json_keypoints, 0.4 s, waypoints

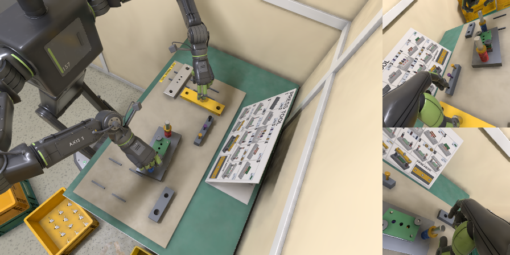R 493 -167 159, 0 0 -100, 100 -9 0, 26, tips 16 19 107, 17 75 108, 6 44 74, -10 40 66, -21 39 59. L 511 205 155, 0 0 -100, -71 71 0, 70, tips 15 -4 124, 24 -89 126, 7 -89 125, -10 -40 66, -21 -40 59. Base. Camera 719 -380 972, -16 44 -88, 89 46 7
{"right": {"points": [493.8, -167.3, 278.5, 470.6, -165.2, 158.6, 516.3, -169.4, 158.5], "thumb": [15.9, 18.6, 106.5], "index": [16.5, 75.5, 107.6], "middle": [6.2, 43.6, 74.0], "ring": [-9.9, 40.1, 65.9], "little": [-21.2, 39.0, 59.3]}, "left": {"points": [510.9, 205.9, 275.2, 479.0, 237.4, 155.1, 542.6, 173.5, 155.3], "thumb": [14.7, -4.0, 124.4], "index": [23.8, -89.0, 125.7], "middle": [6.7, -89.3, 125.5], "ring": [-9.7, -40.1, 65.9], "little": [-21.4, -39.5, 59.3]}, "base": [0.0, 0.0, 0.000]}

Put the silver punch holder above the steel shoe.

{"right": {"points": [492.9, -166.7, 294.6, 469.5, -164.8, 174.7, 515.2, -169.0, 174.5], "thumb": [15.9, 18.7, 106.5], "index": [16.3, 75.7, 107.5], "middle": [6.2, 43.7, 74.1], "ring": [-9.9, 40.2, 65.1], "little": [-20.7, 39.0, 58.6]}, "left": {"points": [510.5, 206.0, 275.4, 478.6, 237.7, 155.3, 542.4, 173.6, 155.5], "thumb": [14.8, -3.9, 124.3], "index": [23.7, -89.2, 125.7], "middle": [6.8, -89.5, 125.5], "ring": [-9.7, -40.5, 65.2], "little": [-21.2, -39.5, 59.4]}}
